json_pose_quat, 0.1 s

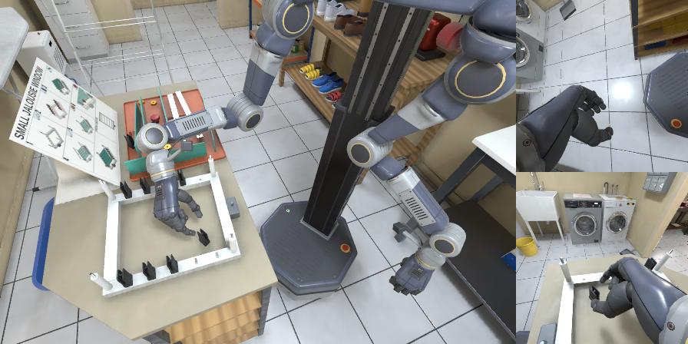R 506 -165 946, -22 49 -84, 88 47 4, 23, tips 15 20 125, 15 74 126, 6 44 74, -10 40 66, -21 39 60. L 151 348 706, -42 0 -91, -91 0 42, 38, tips 15 -20 124, 21 -73 125, 4 -74 125, -12 -74 122, -28 -76 110. Base. Camera 669 163 1547, -51 -39 -77, -62 78 1
{"right": {"position": [0.506, -0.165, 0.946], "rotation": [0.229, -0.488, -0.827, -0.159], "gripper": 0.023, "thumb": [0.015, 0.020, 0.125], "index": [0.015, 0.074, 0.126], "middle": [0.006, 0.044, 0.074], "ring": [-0.010, 0.040, 0.066], "little": [-0.021, 0.039, 0.060]}, "left": {"position": [0.151, 0.348, 0.706], "rotation": [0.154, 0.690, -0.690, -0.153], "gripper": 0.038, "thumb": [0.015, -0.020, 0.124], "index": [0.021, -0.073, 0.125], "middle": [0.004, -0.074, 0.125], "ring": [-0.012, -0.074, 0.122], "little": [-0.028, -0.076, 0.110]}, "base": [0.000, 0.000, 0.000]}

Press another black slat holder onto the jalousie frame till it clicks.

{"right": {"position": [0.505, -0.159, 0.951], "rotation": [0.141, -0.358, -0.919, -0.081], "gripper": 0.024, "ring": [-0.010, 0.040, 0.065]}, "left": {"position": [0.150, 0.349, 0.706], "gripper": 0.039, "index": [0.021, -0.074, 0.126]}}
